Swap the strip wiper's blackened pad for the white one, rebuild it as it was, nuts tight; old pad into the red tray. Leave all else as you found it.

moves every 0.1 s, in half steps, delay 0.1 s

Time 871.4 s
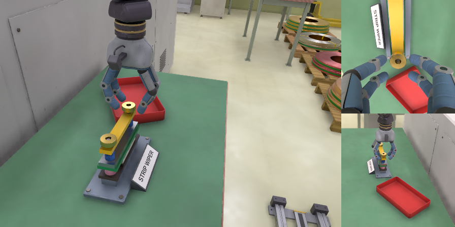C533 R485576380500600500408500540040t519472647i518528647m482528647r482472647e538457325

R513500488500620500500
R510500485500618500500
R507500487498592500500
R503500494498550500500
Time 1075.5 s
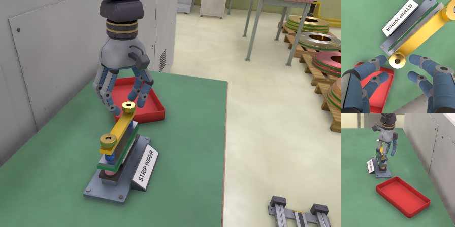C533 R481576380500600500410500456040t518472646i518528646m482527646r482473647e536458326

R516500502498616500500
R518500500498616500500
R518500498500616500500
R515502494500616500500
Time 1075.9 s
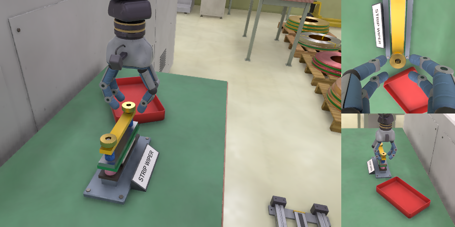C533 R485576380500600500406500535040t518472646i518528646m482528646r482473647e538457325

R515500490498616500500
R513500486498614500500
R509500487500608500500
R505500489500570500500
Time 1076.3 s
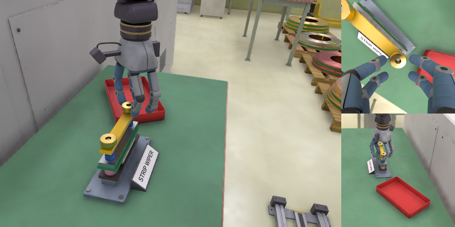C533 R487576378500600500459500591040t518472646i518528646m482528646r482473647e540456324

R502500496500530500500
hold
hold
Rt500501500i500499500m500499500r500502500
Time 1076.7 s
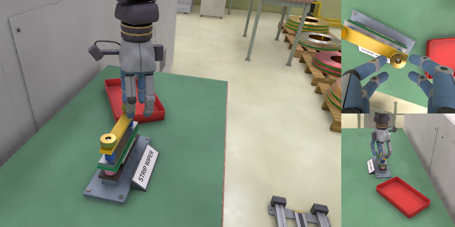C533 R488576377500600500471500596040t518472646i518528646m482528646r482473647e540455323

Rt500505500i500495500m500495500r500505500
Rt500508500i500492500
Rt500504500i500496500m500495500r500505500
Rt500504500i500496500m500495500r500505500
Rt500503500i500501500m500495500r500505500
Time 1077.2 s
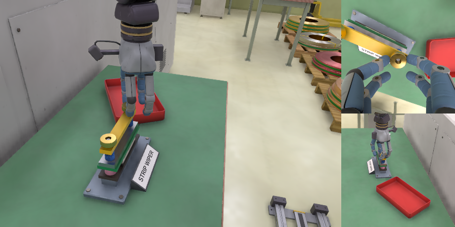C533 R488576377500600500471500596029t518478646i518523646m482523646r482478647e540455323

Rt500502499i500497499m500497499r500503499
Rt500506498i500490497m500493497r500508497
Rt500507497i500487496m500491496r500509496
Rt500505498i500491497m500495498r500505498
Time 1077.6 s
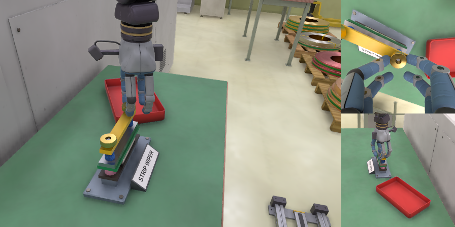C533 R488576377500600500471500596026t518480646i518522646m482515644r482486644e540456323

R500498500500498500500t500506499i500490498m500497500r500503500
R500498502500490500500r500501500
R498500504500478500500t500507498m500499500
R497500506500458500500i500489497m500498500r500502500
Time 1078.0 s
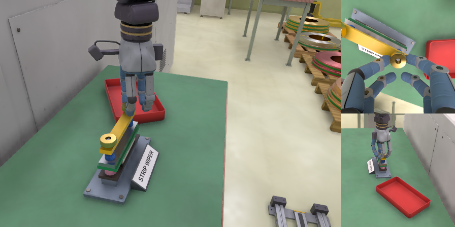C533 R487576377500600500464500593025t518480647i518521647m482512644r482489644e540456324

R497500508500440500500
R493500511500420500500r500501500
R489500511500404500500
R487500508502396500500t500505498i500493497m500503500r500498500
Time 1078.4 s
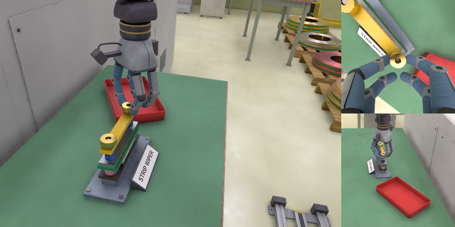C533 R486576379500600500422500563025t519480646i518521647m482511644r482490644e539457325

R487498508502396500500t500507498i500492497m500501500r500499500
R485498506502396500500t500508498i500490497m500499500r500500499
R484500502500394500500t500505499i500494499m500502501r500498501
R484500500500394502500t499506498i500493498m500501500
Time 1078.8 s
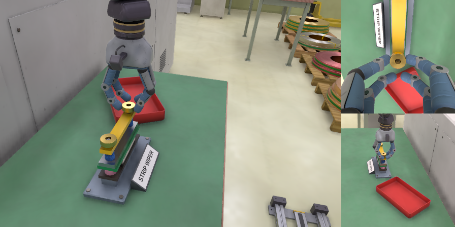C533 R483576380500600500400500495024t520480647i518520646m482512644r482489643e537458325

R484500498500396502500t499507497i501492497m500500499r500500501
R485500492502396500500t499506498i501493498m500501500r500499500
R485500492502396500500t499507498i501493498m500499500r500501499
R487500489502394500500t499509498i501492498m500499500r500502499
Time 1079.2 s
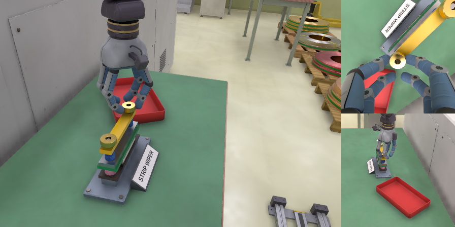C533 R481576379500600500423500437025t519479646i518520646m482512644r482488644e536458325

R490500487500396500500t499506498i501495498m500501500r500499500
R492498485500396502500t499507498i501493498m500501500r500500501
R496500484500396502500t500508497i501492498m500499500r500501500
R500500482500394502500t500506498i501494499m500501501r500499501
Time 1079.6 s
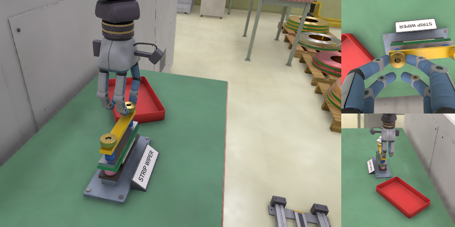C533 R479576376500600500494500400025t519479647i518520646m482513644r482488644e535458324

R500500484502398500500t499508497i501493498m500499500r500500499
R504500485502412500500i502492497r500501499
R505500489500432500500t499509497i502490497m500497499r500503499
R503500494500462500500t500508497i502491497m500499499r500501499
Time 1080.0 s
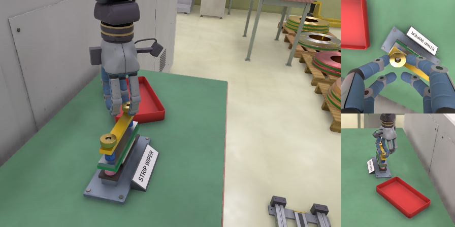C533 R479576373500600500553500415025t518479646i518520646m482512644r482489643e536457322

R502500498500486500500t500509497i502490497m500498499r500502499
Rt500510497i502489497m500497499r500502499
Rt499511496i502487496m500496498r500504499
Rt500509497i501490497m500497499r500503499
R500500500500506500500t500503499i500497499m500501500r500500499
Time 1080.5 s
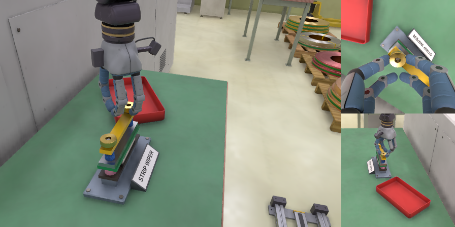C533 R480576373500600500558500418024t519480646i518520646m482508642r482492642e536457322

R498500500500514500500t500499500i500501500m500503501r500497501
R496500504500528500500
R497500506500544500500t500499500i500501500m500503501r500497501
R497500510500574500500i500501500m500503501r500497501
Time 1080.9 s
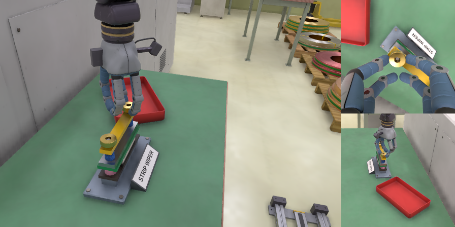C533 R479576374500600500546500411028t519478647i518521646m482510643r482491643e536457323

R498500514498600500500t500497500i500503500m500504501r500496501
R500500518498612500500t500493500i500507500m500511502r500489502
R502500518498616500500i500506500m500513502r500487502
R506500515498616498500t500497500m500512502r500487502
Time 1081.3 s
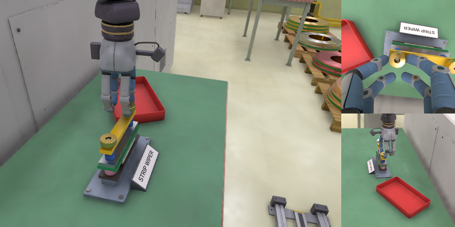C533 R479576377500600500480500402037t519473647i518525646m482517644r482484644e535458324

R510502515498616498500m500508502r500491502
R514500513500616500500
R515500510500616500500t500501500r500497501
R517500506500616500500m500501500
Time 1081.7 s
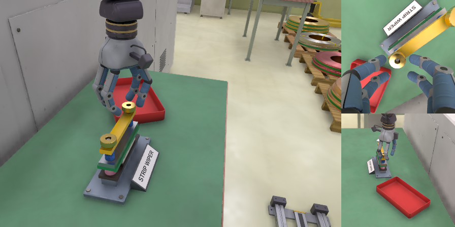C533 R481576380500600500415500448041t519471647i518528646m482527647r482473646e536458326

R517502504498616500500m500501500
R518500500498616500500
R516500498498616500500
R515500492500616498500
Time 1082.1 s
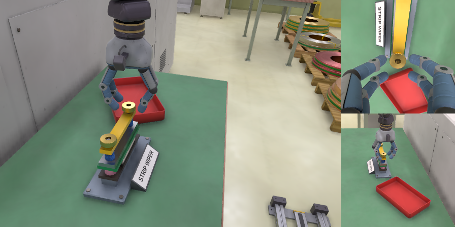C533 R485576380500600500403500526040t519472647i518528646m482527647r482472647e538457325

R515500490500616498500
R511500487500616500500
R508500485498616500500
R506500481498616500500
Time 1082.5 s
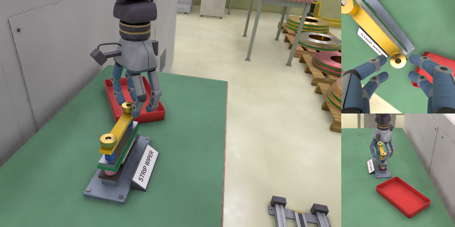C533 R487576378500600501453499588040t519472647i518528646m482528647r482472647e540456324

R504500483498616500500
R498500482500616500500
R494500485500616500500
R492500485500616500500
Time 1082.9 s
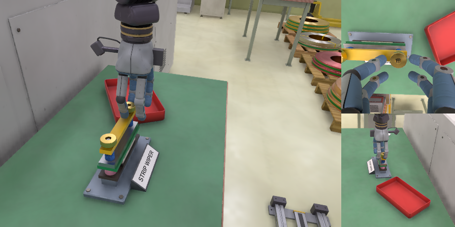C533 R487576374500600500531500595040t519472647i518528646m482528647r482472647e540455322

R490500487498616500500
R486500487498616500500
R483500492498616500500
R481500496498616500500
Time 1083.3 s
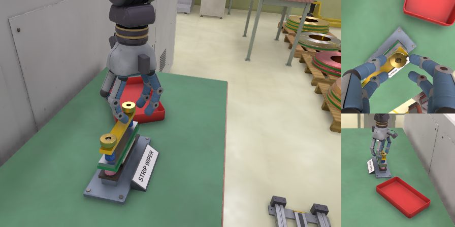C533 R486576372500600500586500551040t519472647i518528646m482528647r482472647e540455321

R482500498498616500500
R484500502500616498500
R484500504500608498500
R490500503500570500500
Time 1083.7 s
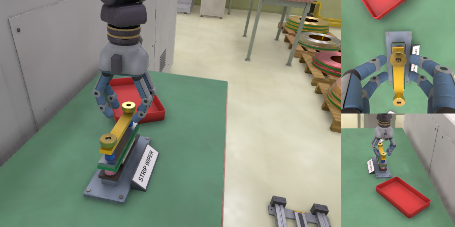C533 R482576372500600500593500464040t519472647i518528646m482528647r482472647e537456321

hold
R500502500500506500500
hold
hold
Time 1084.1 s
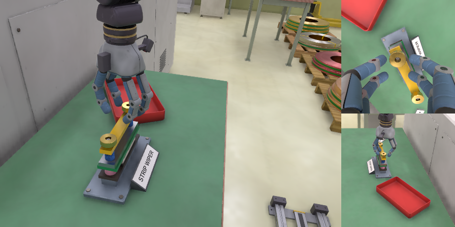C533 R481576372500600501583500444040t519472647i518528646m482528647r482472647e537456321

Rt500502500i500499500m500498500r500502500
Rt500505500i500495500m500495500r500505500
Rt500505500i500492500
Rt500505500i500495500m500495500r500505500
Rt500505500i500495500m500495500r500505500
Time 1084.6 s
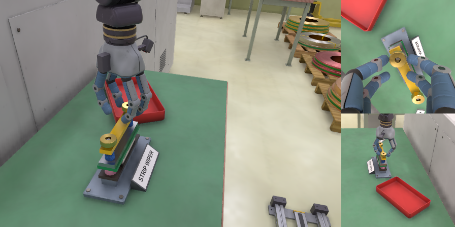C533 R481576372500600500583500444029t519477647i518522646m482523647r482477647e537456321

Rt500502500i500499500m500498500r500502500
Rt500505498i500493498m500494498r500506498
Rt500509497i500487496m500489496r500511496
R500500500500498500500t500512496i500483494m500485494r500515494
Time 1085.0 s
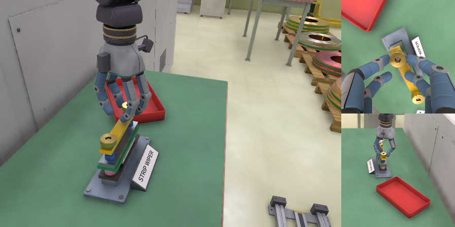C533 R481576372500600500583500444026t519479646i518521646m482517645r482483645e537456321

R502500500500490500500t500511496
R504498500500478500500t500513496i500482494m500492498r500508498
R506498497500458500500t500512496
R510500497500438500500
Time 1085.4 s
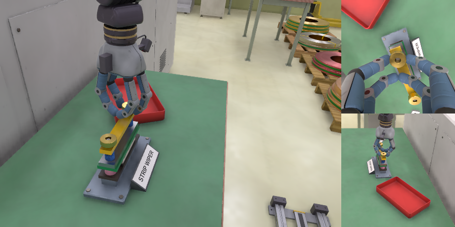C533 R481576372500600500591500458024t519480646i518520646m482507642r482493642e537456321

R514500498500414500500i500483494m500498499r500502499
R516498498500394500500t499510497i500486496m500501500r500499500
R516498500500384500500t499509497i500487496m500502501r500498501
R516500502500382500500t499508498i500489497m500503501r500497501
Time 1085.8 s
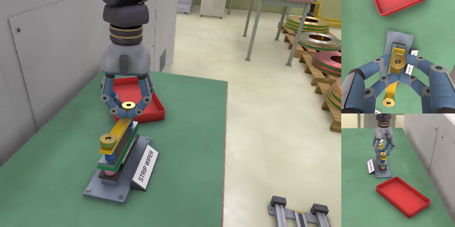C533 R484576371500600500597500524024t519480647i518521647m482508643r482492642e539455321

R515500510502382502500t499506498i500490497m500504502r500496502
R514500513502380502500
R510500515502380500500t499505498i501491497m500503501r500497501
R506500517500380500500r500498500
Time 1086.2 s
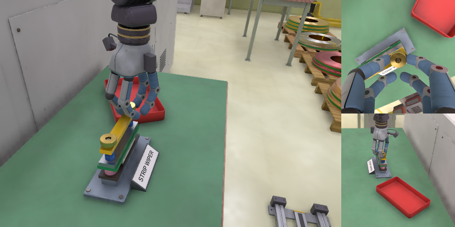C533 R487576373500600500557500582025t519480647i518521647m482511644r482489644e540455321

R504500518500382500500
R502500518500382500500t500506498i501488496m500499499r500501499
R498500516502380500500t500509498i501487496m500496499r500504499
R494500515502380500500t500509497i501485495m500495498r500505498
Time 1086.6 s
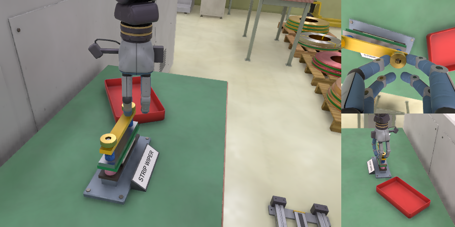C533 R487576377500600500468500595025t519480647i518521646m482511644r482489644e540456324

R489500513502382500500i501487496m500497499r500503499
R489500513500382500500t499508497i501487496
R485500510500380500500i501488496m500501500r500499500
R485498508502380500500t499507498r500499501
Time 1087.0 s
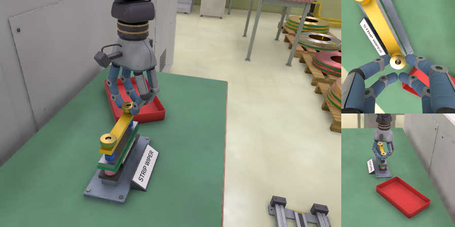C533 R485576379500600500408500540024t519480647i518520646m482508643r482492643e538457325

R482498504502380502500i501489497m500502501r500498501
R482500498500382500500t499506498i501490497m500503501r500497501
R482500498500382500500t499507498i501490497m500502501r500499501
R483500494500380500500t499506498i501492498m500503501r500497501
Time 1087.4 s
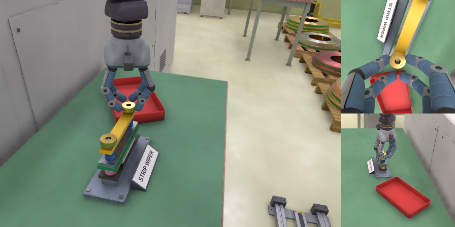C533 R482576380500600500405500470025t519479647i518520647m482510643r482490643e537458326

R485498490502380502500i501493498
R486500485502382502500i501492498
R492500483502382502500i501492497
R492500485500382500500t499509497i501490497m500498499r500502499
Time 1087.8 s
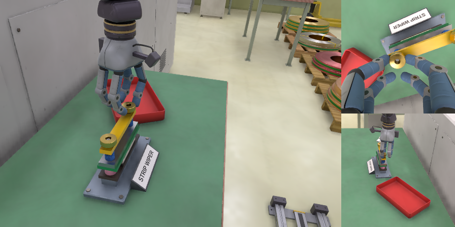C533 R479576377500600500467500405025t519479647i518520647m482512644r482487644e535458324

R500500482500382500500i501490497
R500500482500384500500i501490497
R504500483502404500500t500507498i501491497m500501500r500499500
R503500490502428500500t500508497i501490496m500500501r500501500
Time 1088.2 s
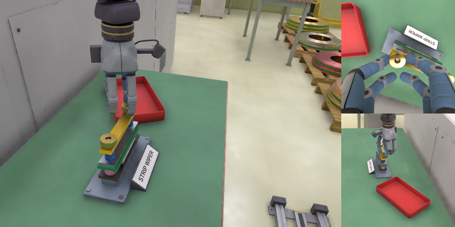C533 R479576374500600500543500410025t518479647i518520647m482511643r482489644e536457323

R503500494500460500500t500507498i501491497m500501501r500499501
Ri501491497
Rt499508497i501490497m500499499r500501500
Rt499509497i501489497m500498499r500502499
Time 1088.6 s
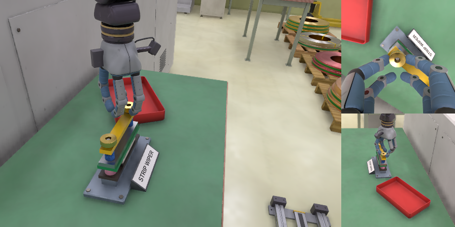C533 R480576373500600500558500418024t519479647i518520646m482511644r482489644e536457322

Rt500507498i501492498
R500500500500506500500t500502499i500497499m500500501r500499500
R498500502500514500500t500499500i500501500m500502501
R498500504500528500500r500497501
R497500506500544500500t500499500i500501500m500503500
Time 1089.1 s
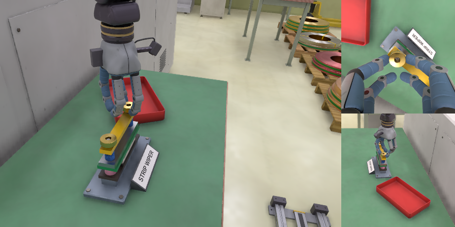C533 R479576374500600500549500413027t519478647i518521647m482511644r482488644e536457322

R497500510500572500500t500499500i500501500r500497501
R498500514498596500500t500497500i500503500m500504500r500496500
R500500516498608500500t500493500i500507500m500510501r500490501
R502500518500612500500t500494500m500513502r500488502
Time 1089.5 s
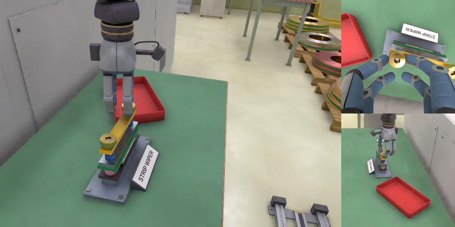C533 R479576376500600500491500400034t519474647i518524647m482516644r482484645e535458324

R506500515500612500500t500497500i500504500m500511502r500489502
R508500515500612500500t500501500m500507501r500493501
R512500513498612500500m500504501
R513502511498612500500
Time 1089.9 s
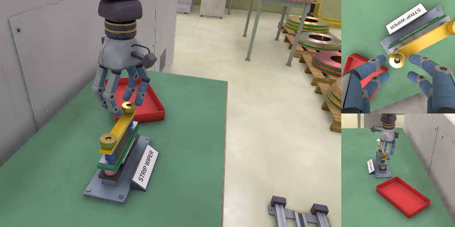C533 R480576379500600500423500436040t519472647i518528647m482527646r482473646e536458325

R517500506498612500500r500499500
R517500504500612498500
R516500502500612498500
R516502498500612500500
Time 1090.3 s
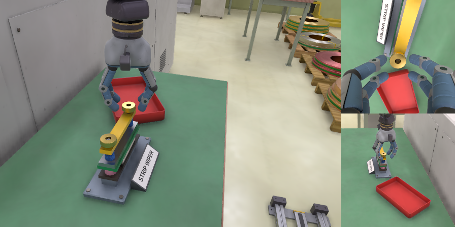C533 R484576380500600500400500509040t519472647i518528647m482528647r482473646e537458326

R515500494498612500500
R515500490498612500500
R513500488500612500500
R511498489500604500500
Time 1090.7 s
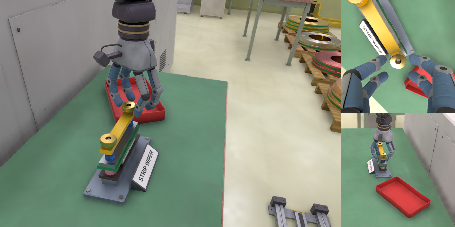C533 R487576379500600500436500577040t519472647i518528647m482528647r482473646e539456324

R505500491500568500500
R502500496500528500500
R500500498500506500500
hold
